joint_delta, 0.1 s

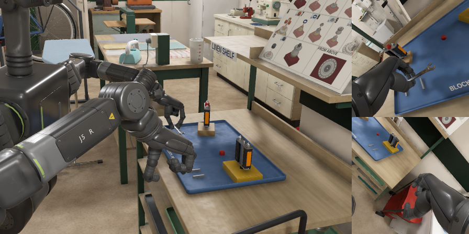R joints 106 67 -81 121 92 -70 21, 424 -215 224, 0 0 -100, 82 58 0, 32, tips 16 15 109, 15 80 110, 6 43 74, -10 40 66, -22 39 59. L joints 116 102 -120 127 47 -63 62, 376 464 66, 6 1 -100, -90 -43 -6, 6, tips 15 -36 124, 24 -57 125, 6 -57 125, -10 -43 56, -22 -42 51. Torso joints 266. Base. Camera 495 -926 638, -8 93 -36, 100 9 1

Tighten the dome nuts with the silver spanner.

R498500499500498501500501t500500500i500500500m501501500r500500500l500500500 L478566496471516583382494t502480492i498508497m500508497r500500500l500500500 T501 B500500500
